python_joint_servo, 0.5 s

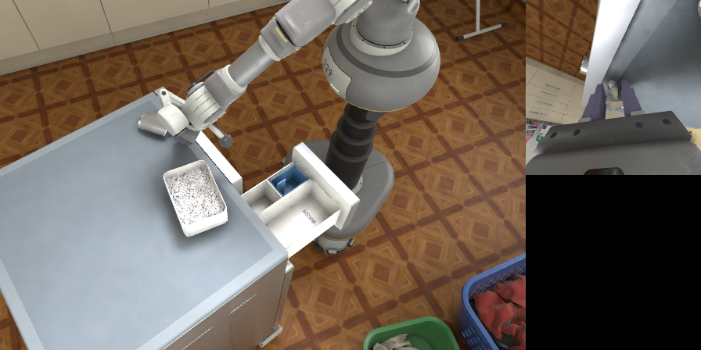R joints -36 62 -31 83 -2 36 65, 625 60 144, 21 -43 -88, 70 69 -18, 30. Torso joints 250. Camera 719 738 1021, -22 -47 -85, -92 39 2
arm.servo_j([-0.620, 1.083, -0.548, 1.453, -0.040, 0.623, 1.131])
arm.gripper.move(0.030)
torso.move(0.250)

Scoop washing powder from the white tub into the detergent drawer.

arm.servo_j([-0.618, 1.091, -0.546, 1.450, -0.038, 0.617, 1.132])
arm.gripper.move(0.000)
